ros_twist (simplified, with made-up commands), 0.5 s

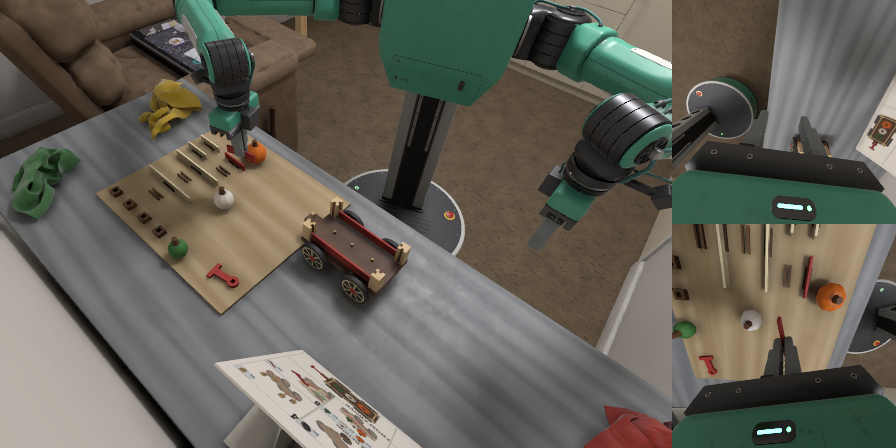R 546 -348 135, 0 0 -100, -100 9 0, 4. L 620 264 229, 1 -2 -100, 93 -37 1, 46. Camera 1125 46 724, -61 -17 -78, -34 94 6

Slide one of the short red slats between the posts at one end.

right_twist: {linear: {x: 0.072, y: 0.216, z: -0.001}, angular: {x: 0.00, y: 0.00, z: 0.71}}
right_gripper: {position: 0.000}
left_twist: {linear: {x: 0.000, y: 0.000, z: 0.000}, angular: {x: 0.00, y: 0.00, z: 0.00}}
left_gripper: {position: 0.046}
